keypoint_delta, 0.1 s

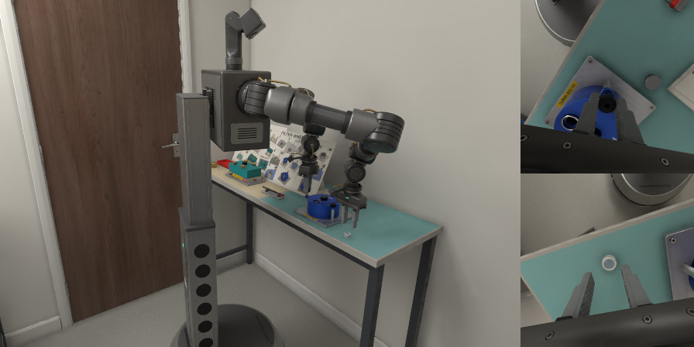R 349 577 1198, 0 100 -1, -53 1 85, 39. L 218 532 1446, 0 100 0, 48 0 88, 24. Base. Camera 639, 0 30 95, 100 -1 0

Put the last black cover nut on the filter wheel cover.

R500500500 L500505500495500491504500508 B500500500
